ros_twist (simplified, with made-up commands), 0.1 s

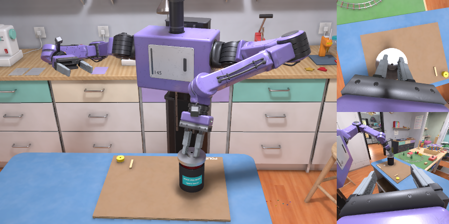R 322 -320 294, 39 91 -12, 91 -37 18, 94. L 525 207 150, 46 -4 -89, -9 -100 0, 29. Camera 1386 466 773, -82 -32 -47, -35 94 -3

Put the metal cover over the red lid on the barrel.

right_twist: {linear: {x: 0.000, y: 0.000, z: 0.000}, angular: {x: 0.00, y: 0.00, z: 0.00}}
right_gripper: {position: 0.094}
left_twist: {linear: {x: 0.002, y: 0.000, z: -0.022}, angular: {x: 0.00, y: 0.00, z: 0.00}}
left_gripper: {position: 0.000}
